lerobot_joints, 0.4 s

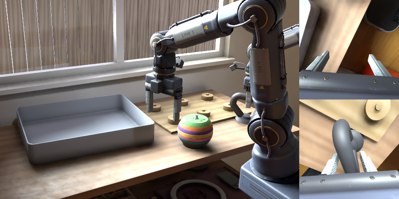R joints 8 39 30 97 -43 63 9, 474 -127 89, -1 0 -100, 56 -83 -1, 52. L joints 31 -3 5 108 -19 67 -89, 317 404 196, 0 0 -100, -94 -34 0, 96. Torso joints 467. Base. Camera -602 972 629, 82 -46 -34, -49 -87 2
{"right_j1.pos": 7.6, "right_j2.pos": 39.0, "right_j3.pos": 30.0, "right_j4.pos": 97.2, "right_j5.pos": -42.7, "right_j6.pos": 62.8, "right_j7.pos": 8.9, "right_grip.pos": 47, "left_j1.pos": 30.6, "left_j2.pos": -3.4, "left_j3.pos": 4.9, "left_j4.pos": 108.0, "left_j5.pos": -19.0, "left_j6.pos": 67.4, "left_j7.pos": -89.4, "left_grip.pos": 87, "t1.pos": 467.4, "forward.pos": 0.0, "left.pos": 0.0, "turn_left.pos": 0.0}

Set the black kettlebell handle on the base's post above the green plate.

{"right_j1.pos": -10.3, "right_j2.pos": 40.1, "right_j3.pos": 19.5, "right_j4.pos": 105.0, "right_j5.pos": -66.8, "right_j6.pos": 66.5, "right_j7.pos": 35.1, "right_grip.pos": 47, "left_j1.pos": 30.6, "left_j2.pos": -3.3, "left_j3.pos": 4.8, "left_j4.pos": 108.0, "left_j5.pos": -19.0, "left_j6.pos": 67.3, "left_j7.pos": -89.5, "left_grip.pos": 87, "t1.pos": 467.9, "forward.pos": 0.2, "left.pos": 0.0, "turn_left.pos": 0.0}
